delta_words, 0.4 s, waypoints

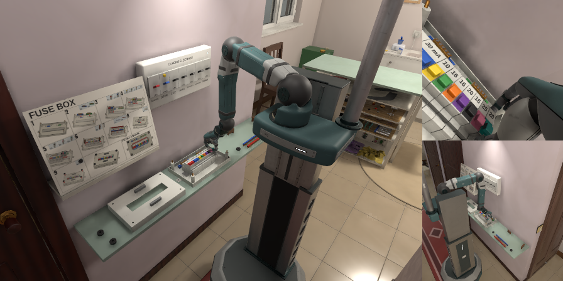R 25 867 1212, 13 99 9, -74 3 67, 25, tips 15 19 124, 16 73 125, 6 44 63. Base. Camera 936, 1 56 83, 100 -3 0

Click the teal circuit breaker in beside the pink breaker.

R left 2 up 14 near 2 tipright 1 open 7t500495500i500506500m500500500 B501500500
